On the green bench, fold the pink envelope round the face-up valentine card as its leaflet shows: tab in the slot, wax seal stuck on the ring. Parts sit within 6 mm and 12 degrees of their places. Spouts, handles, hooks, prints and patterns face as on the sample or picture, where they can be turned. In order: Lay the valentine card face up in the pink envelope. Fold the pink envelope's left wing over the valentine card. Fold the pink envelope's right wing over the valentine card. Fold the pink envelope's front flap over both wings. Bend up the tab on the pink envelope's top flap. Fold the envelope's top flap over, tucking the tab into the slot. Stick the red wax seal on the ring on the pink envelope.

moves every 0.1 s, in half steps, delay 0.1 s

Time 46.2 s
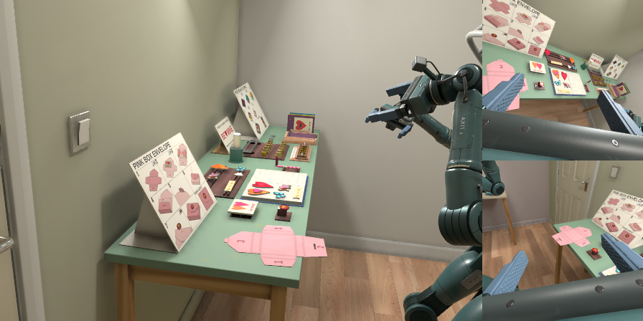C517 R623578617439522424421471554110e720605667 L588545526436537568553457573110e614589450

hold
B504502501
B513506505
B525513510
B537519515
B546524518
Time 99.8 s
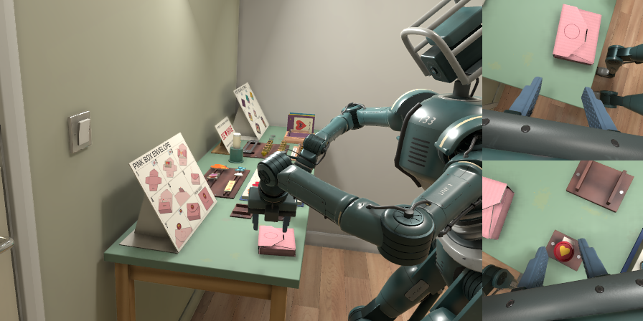C517 R540640589458588479454500589041e608577659 L524622506504587549600500491060e574584426

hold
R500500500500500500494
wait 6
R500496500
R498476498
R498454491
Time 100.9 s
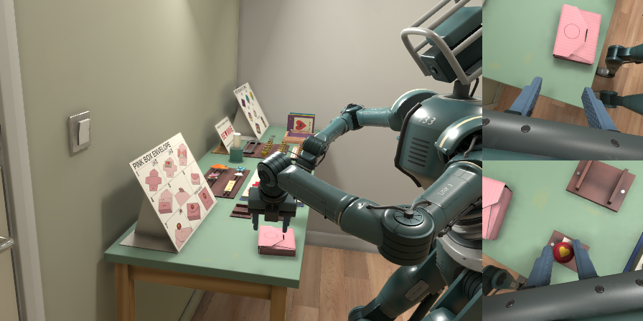C517 R540640589458588479454500589030e608578659 L524622506504587549600500491060e574584426

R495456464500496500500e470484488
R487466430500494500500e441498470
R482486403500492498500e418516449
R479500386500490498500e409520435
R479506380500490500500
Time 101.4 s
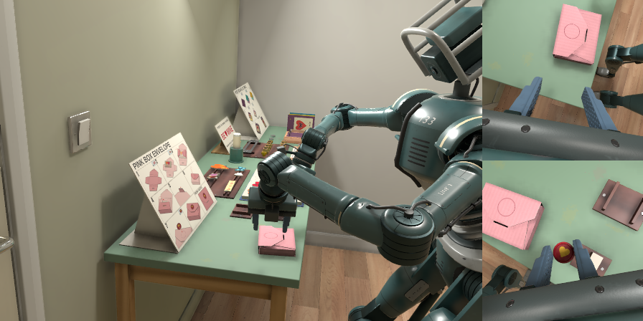C517 R537632572460589477450500587030e597577653 L524622506504587549600500491060e574584426

R479508378500490500500
R483508389498490500500
R486504406498492502500
R492502447
R497500483
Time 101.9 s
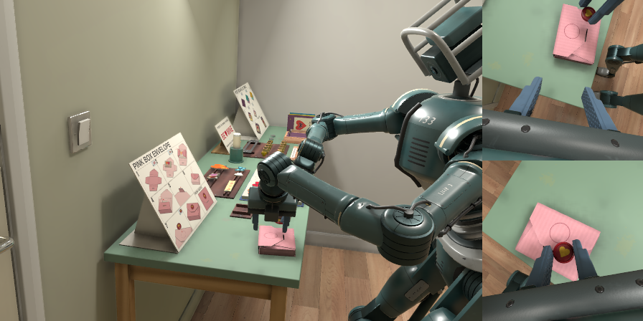C517 R533633544462589473443500582030e577582632 L524622506504587549600500491060e574584426

hold
hold
R487510493
R474520487
R471526484500502500500e487504475
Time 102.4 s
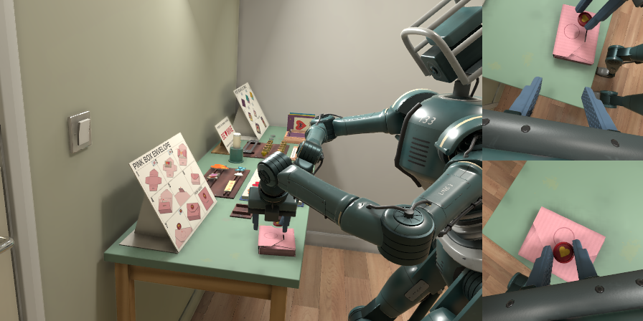C517 R531635542462588473443500582030e575583629 L524622506504587549600500491060e574584426

R474526487
R485522491
R494520497
R500516500
R500512500
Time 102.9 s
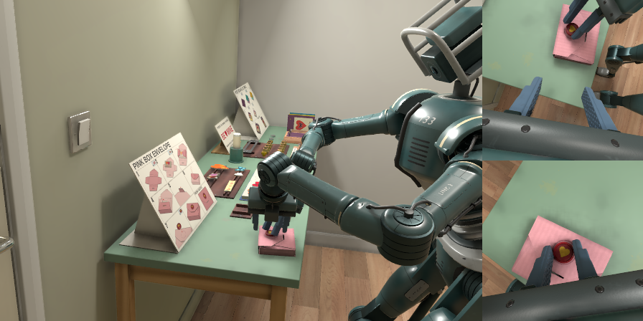C517 R526641540461588473444500583030e573585625 L524622506504587549600500491060e574584426

R500510500
hold
R500506500 L498500500
R500502500502500498500
R500500500
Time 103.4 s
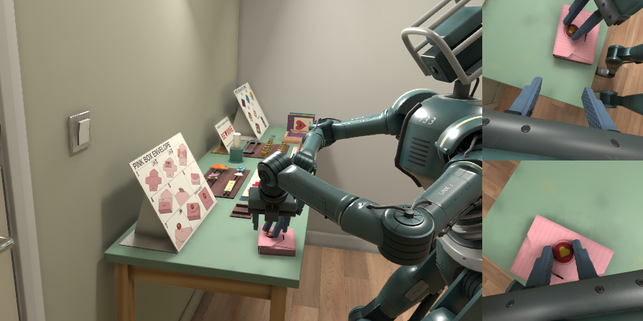C517 R526642540461588473444500583030e574586625 L524622506504587549600500491060e574584426

R500498500500500500516
R500498500500500500500
R500498502
hold
R500494500500500500514
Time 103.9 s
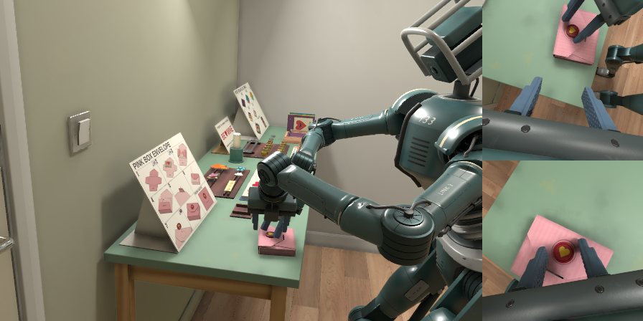C517 R526641540462589474444500583046e573586624 L524622506504587549600500491060e574584426

R506476503
R511454506500500500525
R524438515
R534428523
R538432526
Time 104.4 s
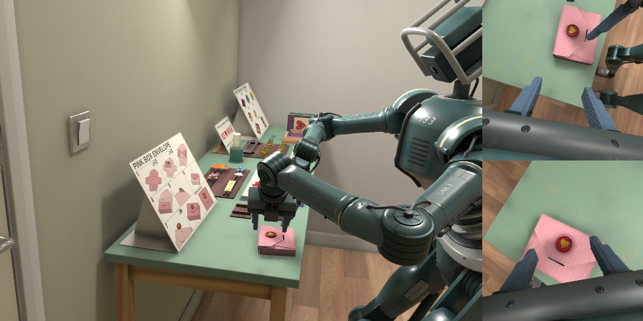C517 R530631542462589474444500583080e574582627 L524622506504587550600500491060e574584426

R532442523
R520466514
hold
R500500500
hold
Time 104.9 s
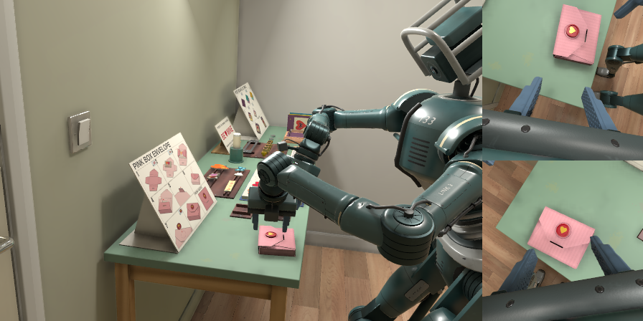C517 R536621546462589474444500583080e576576633 L524622506504587549600500491060e574584426

hold
hold
hold
hold
hold
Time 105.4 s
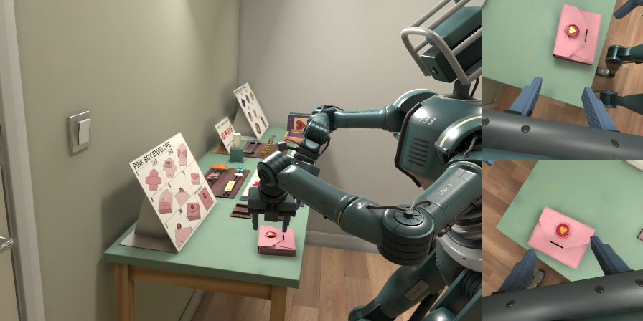C517 R536621546462589474444500583080e576576633 L524622506504587549600500491060e574584426

hold
hold
hold
hold
hold
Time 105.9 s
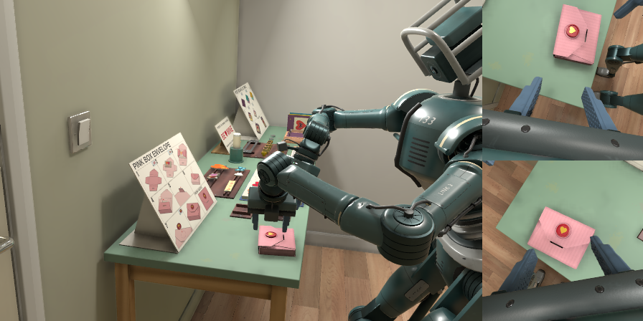C517 R536621546462589474444500583080e576576633 L524622506504587549600500491060e574584426

done
